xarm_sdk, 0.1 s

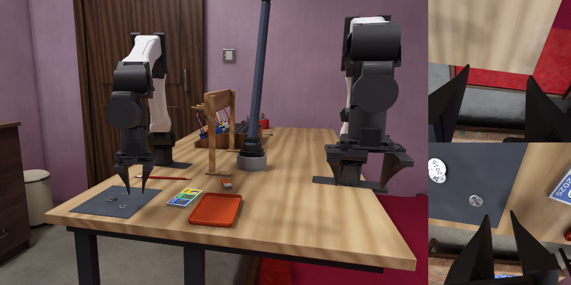R 421 -175 45, 14 7 -99, -52 85 -1, 28. L 396 296 111, 0 2 -100, -5 100 2, 75. Camera 1033 237 304, -92 -33 -20, -34 94 0
right.set_servo_cartesian([421.4, -174.7, 45.5, -179.2, 8.7, -148.3])
right.set_gripper_position(312)
left.set_servo_cartesian([395.9, 295.6, 111.2, 178.9, 0.1, -176.9])
left.set_gripper_position(850)

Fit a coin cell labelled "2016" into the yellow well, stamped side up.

right.set_servo_cartesian([431.7, -198.5, 41.8, -179.2, 9.6, -149.3])
right.set_gripper_position(311)
left.set_servo_cartesian([395.9, 295.5, 111.2, 178.9, 0.1, -176.9])
